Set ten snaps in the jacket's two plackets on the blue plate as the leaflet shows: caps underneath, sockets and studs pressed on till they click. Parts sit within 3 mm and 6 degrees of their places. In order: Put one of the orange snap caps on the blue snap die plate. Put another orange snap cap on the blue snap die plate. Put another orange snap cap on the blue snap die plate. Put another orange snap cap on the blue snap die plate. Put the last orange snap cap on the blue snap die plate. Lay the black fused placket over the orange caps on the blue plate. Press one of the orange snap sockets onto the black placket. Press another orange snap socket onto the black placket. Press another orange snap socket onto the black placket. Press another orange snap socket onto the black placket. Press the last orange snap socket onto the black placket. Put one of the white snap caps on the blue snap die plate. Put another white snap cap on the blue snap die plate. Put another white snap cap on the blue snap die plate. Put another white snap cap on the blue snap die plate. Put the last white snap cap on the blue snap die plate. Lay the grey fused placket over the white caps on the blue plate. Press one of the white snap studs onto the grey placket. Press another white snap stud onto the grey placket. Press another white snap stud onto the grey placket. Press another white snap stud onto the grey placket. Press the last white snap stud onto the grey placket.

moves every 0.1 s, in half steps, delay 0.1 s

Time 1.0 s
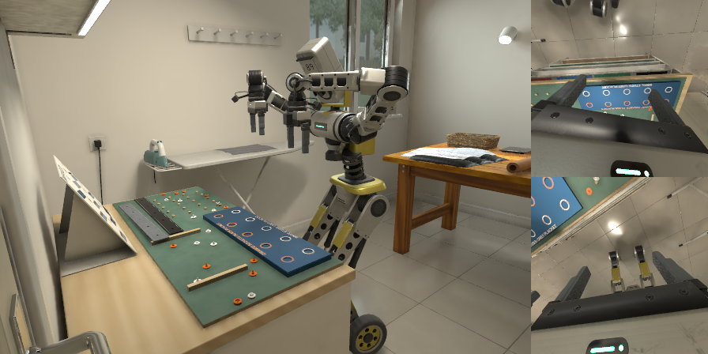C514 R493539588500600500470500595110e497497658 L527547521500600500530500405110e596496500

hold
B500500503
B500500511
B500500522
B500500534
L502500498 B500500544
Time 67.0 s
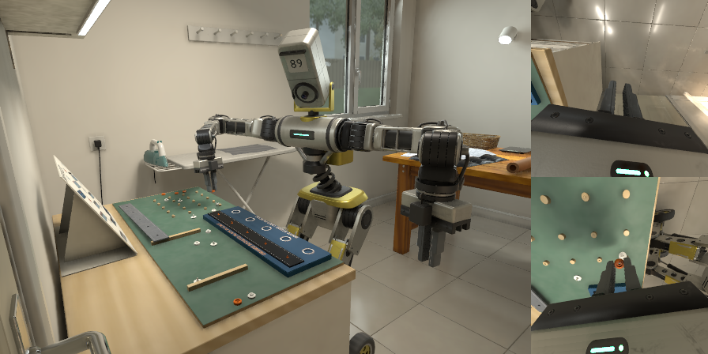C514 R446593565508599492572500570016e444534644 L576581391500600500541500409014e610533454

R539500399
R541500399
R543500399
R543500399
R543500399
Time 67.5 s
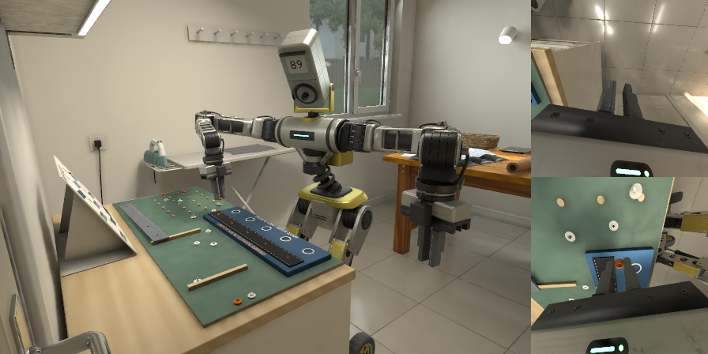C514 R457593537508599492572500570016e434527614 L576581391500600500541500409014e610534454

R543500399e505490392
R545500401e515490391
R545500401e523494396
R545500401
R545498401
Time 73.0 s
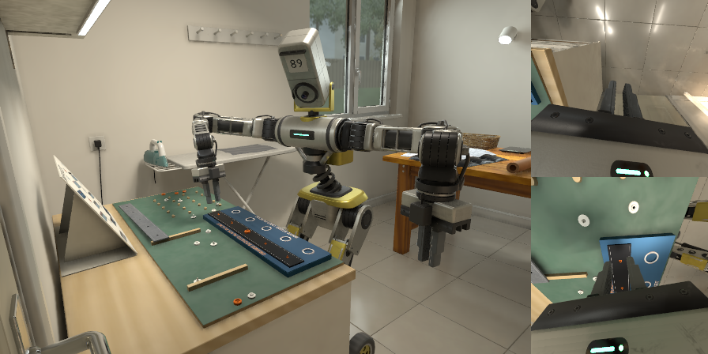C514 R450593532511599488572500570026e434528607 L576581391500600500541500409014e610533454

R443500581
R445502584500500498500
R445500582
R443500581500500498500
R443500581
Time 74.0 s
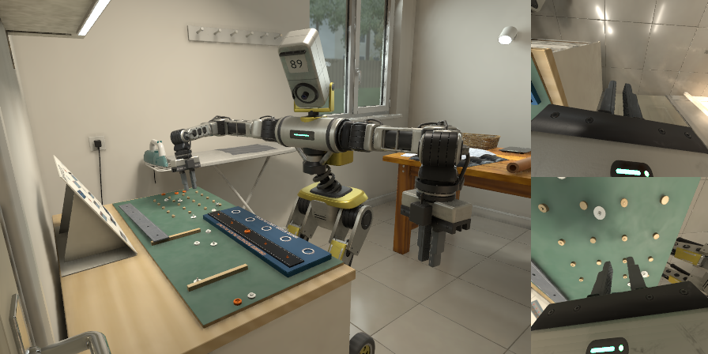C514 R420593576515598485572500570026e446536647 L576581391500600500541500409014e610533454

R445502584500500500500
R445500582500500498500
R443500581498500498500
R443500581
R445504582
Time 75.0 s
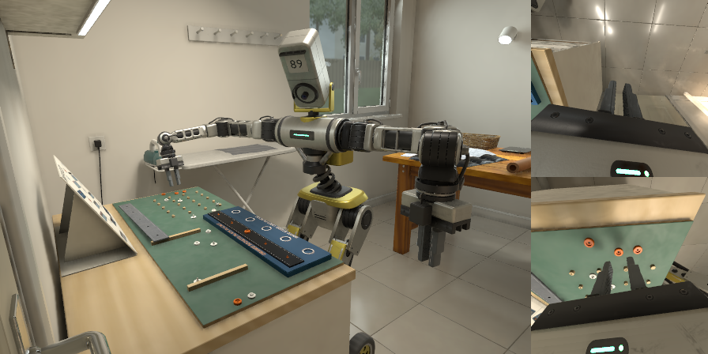C514 R394599614517597483572500570026e450538653 L576581391500600500541500409014e610533454

hold
hold
hold
hold
R504516494
R509532489
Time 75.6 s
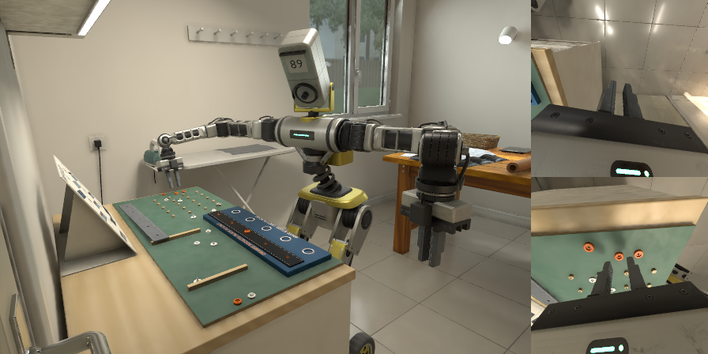C514 R394601614517597483572500570026e450538652 L576581391500600500541500409014e610533454

R509534491
R502524496
R500512500
hold
hold
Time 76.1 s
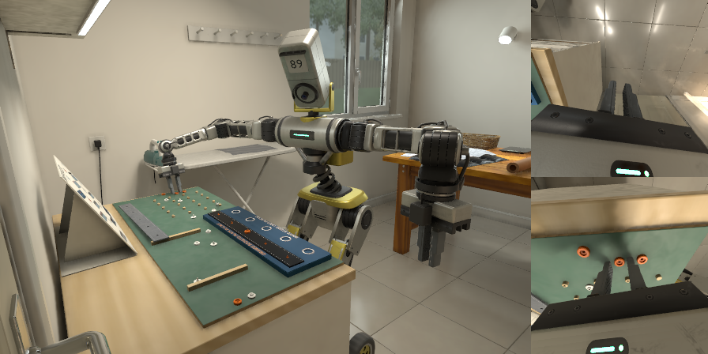C514 R395607613517597483572500570026e450539652 L576581391500600500541500409014e610533454

R500500500500500500473
hold
hold
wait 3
R500478500
R502454496500502500500
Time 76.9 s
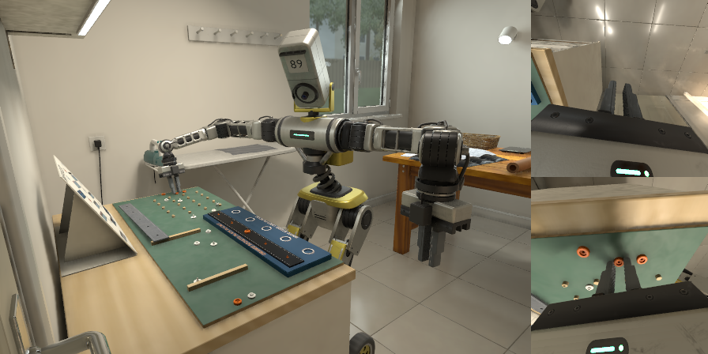C514 R395607613517597483572500570016e450539652 L576581391500600500541500409014e610533454

R516436477
R532434453500502500500
R546454432500502500500
R555480418500504498500
R560496413
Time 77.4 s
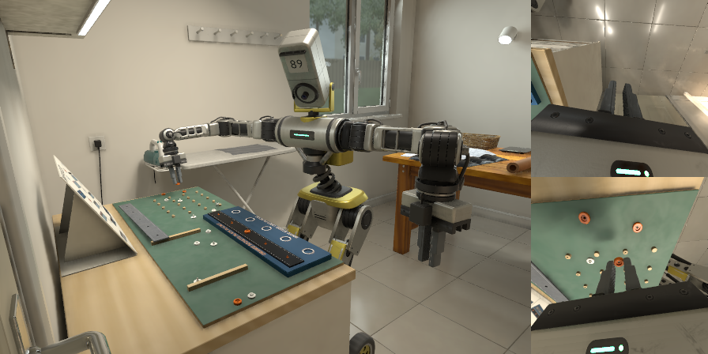C514 R401594604516597483573500569016e452538654 L576581391500600500541500409014e610533454

R560500411498502500500
R560502413498502500500
R560500413
R558500413500504500500
R560500413e473490462 Le498500500
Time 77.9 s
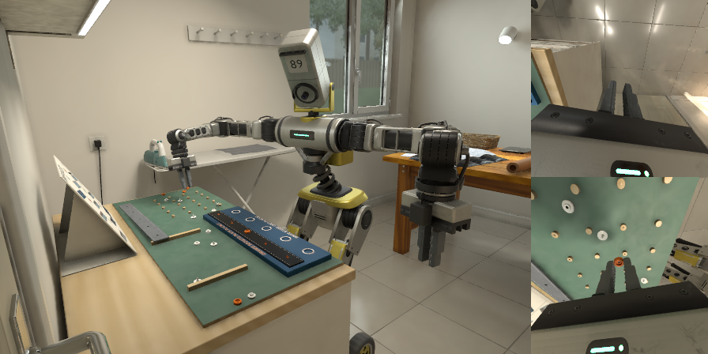C514 R417593580516597482574500567016e448538650 L576581391500600500541500409014e610533454

R560500413
R558498413498502500500
R560500413498504498500
R560500411
R560500411500502500500
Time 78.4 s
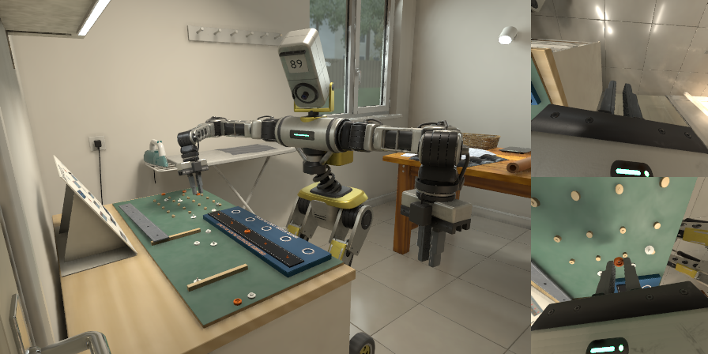C514 R433593557516597482576500565016e440536637 L576581391500600500541500409014e610533454

R560500413500504500500e473492417
R558500413e479486418
R558500413498502500500
R558498413500502500500
R560496413498504500500
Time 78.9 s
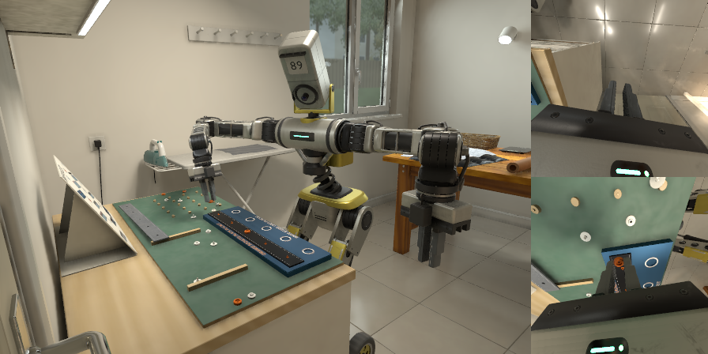C514 R450593533515597482578500563016e434534615 L577581391500600500541500409014e610535454

R560500413
R560502413500502500500
R560500413500502500500
R560500413498504500500
R558500413
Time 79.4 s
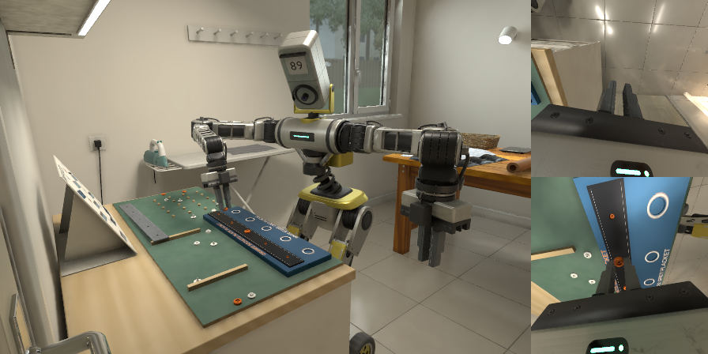C514 R466593509515597482579499561016e435533588 L576581391500600500541500409014e610534454

R558500413500502500500
R560500413500502500500e546492406
R560500413498504500500e552498410
R558500413e557504417
R557502415498502500500
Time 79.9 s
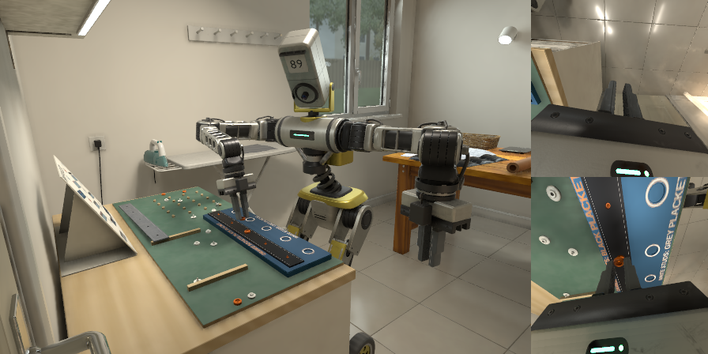C514 R482593486514597481581499558016e446533562 L576581391500600500541500409014e610533454

R553506420498502502500
R544514433498504502500
R528522456
R512524479
R503516492
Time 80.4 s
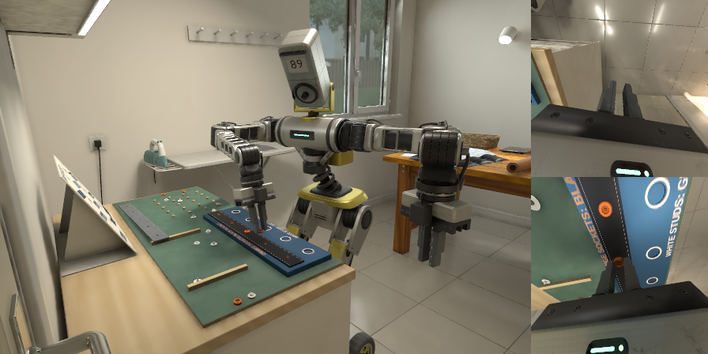C514 R495596467513597480583500556016e462536545 L577581391500600500541500409014e610533454

R498506498500500500500
hold
hold
hold
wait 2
R511502487
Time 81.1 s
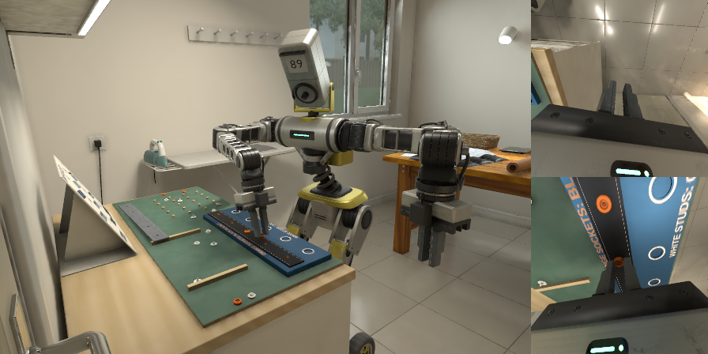C514 R495598466513597480583500556016e463537545 L576581391500600500541500409014e610533454

R520506476
R518510479
R505512492
R500514500
R500514500
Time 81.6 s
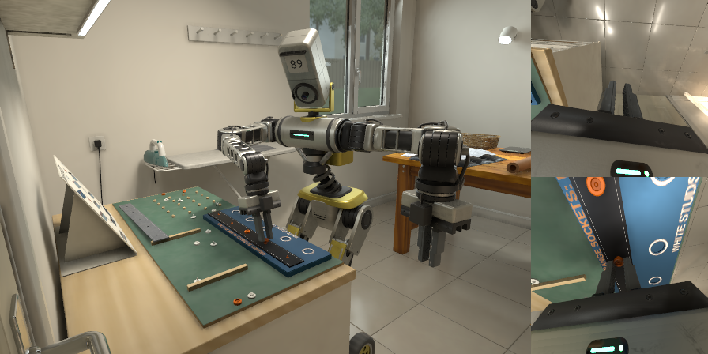C514 R498600462513597480583500556016e468539541 L576581391500600500541500409014e610533454

R500514498
R500514498
R500516500
R500520500
hold
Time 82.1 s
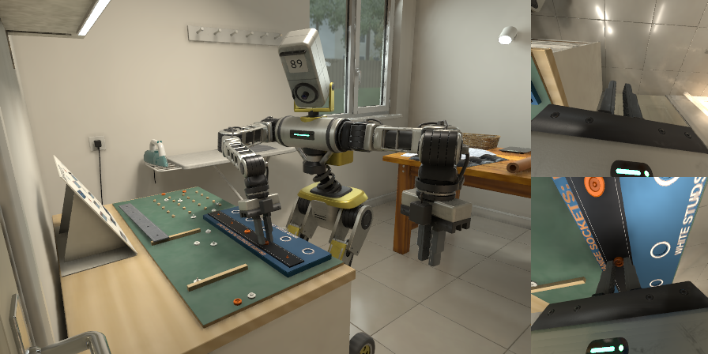C514 R498602462514597479583501556016e468540541 L576581391500600500541500409014e610533454

hold
R500510500
R500502502
R500500502
hold
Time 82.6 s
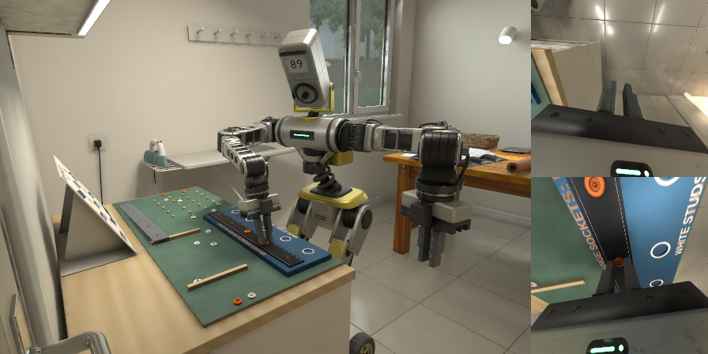C514 R498602462514597480583500556016e468540542 L576581391500600500541500409014e610534454

R500500500
hold
R500500500500500500510
hold
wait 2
R500496500
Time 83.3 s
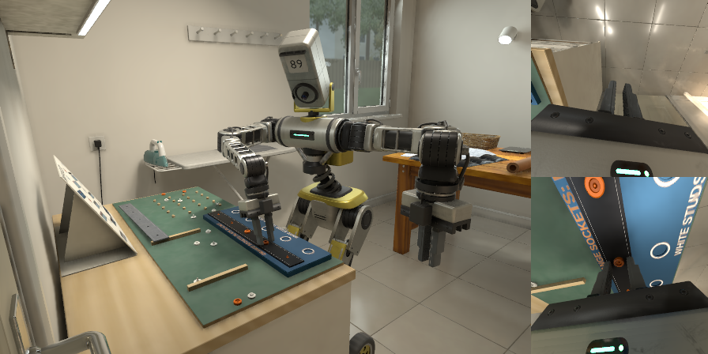C514 R498602463513597480583500556026e468540542 L576581391500600500541500409014e610533454

R500476500
R496458506
R477456530502500500500
R455468556
R442482571502500500500
